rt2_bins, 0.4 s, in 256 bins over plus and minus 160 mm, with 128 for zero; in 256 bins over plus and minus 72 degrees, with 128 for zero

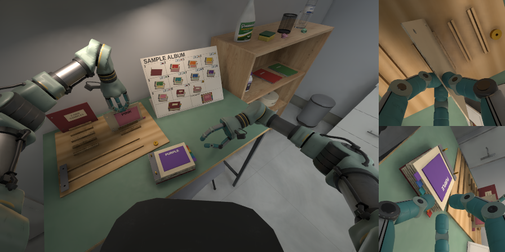R 477 -37 86, -38 86 -33, 69 51 52, 22, tips 0 -19 147, 16 9 147, -16 10 147. L 605 337 127, 4 3 -100, 79 61 6, 0, tips 0 9 146, 6 -4 146, -5 -4 146. Base. Camera 107 5 560, 68 4 -73, 5 -100 0

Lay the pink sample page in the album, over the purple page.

0 127 133 133 135 119 130 216 128 128 128 128 128 128 128 128 128 129 128 130 128 128 128 242 128 128 128 128 128 128 128 128 128 128 128 128
